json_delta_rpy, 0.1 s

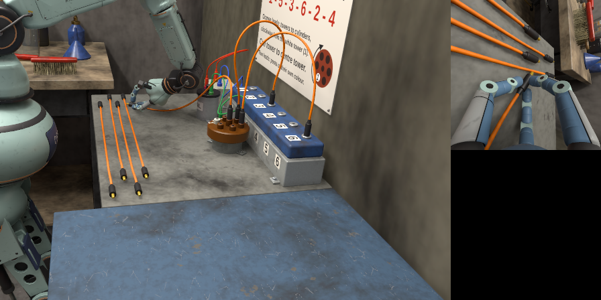R 365 272 18, -62 54 -57, 35 84 41, 15, tips 0 -15 146, 13 7 146, -14 10 147. Base. Camera 192 -1217 552, 30 86 -42, 95 -29 8

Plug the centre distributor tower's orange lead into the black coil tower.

{"arm": {"grip": 0.00, "thumb": {"thumb_x": 0.0, "thumb_y": 3.2, "thumb_z": -2.1}, "index": {"index_x": -3.8, "index_y": -1.8, "index_z": -2.5}, "middle": {"middle_x": 3.8, "middle_y": -2.1, "middle_z": -2.9}}}
